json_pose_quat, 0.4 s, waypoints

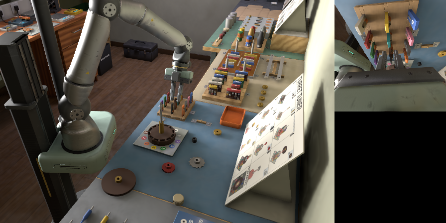R 412 162 67, -12 -36 -93, 94 -33 0, 18. Base. Camera 433 -862 703, -5 82 -57, 100 5 -1
{"arm": {"position": [0.412, 0.162, 0.067], "rotation": [0.111, 0.801, 0.567, -0.156], "gripper": 0.018}, "base": [0.000, 0.000, 0.000]}

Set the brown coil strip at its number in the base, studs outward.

{"arm": {"position": [0.412, 0.162, 0.071], "gripper": 0.000}}
